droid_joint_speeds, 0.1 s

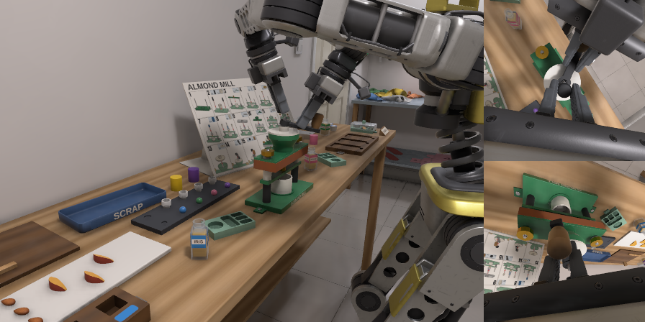R joints 109 11 -99 129 -108 81 -73, 331 26 1015, 48 12 -87, -24 97 0, 15. L joints 106 26 -98 93 -54 87 -86, 380 40 1053, -33 -18 -93, -47 88 0, 21. Torso joints 424. Base. Camera 231 891 1193, 27 -91 -31, -96 -28 0

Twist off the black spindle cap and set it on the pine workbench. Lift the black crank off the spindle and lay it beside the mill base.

[0.06, 0.04, 0.18, -0.20, 0.45, 0.00, -0.32, 1.00, 0.08, 0.17, -0.03, 0.14, -0.02, -0.05, 0.23, 1.00, -0.001, 0.000, 0.000, 0.00]
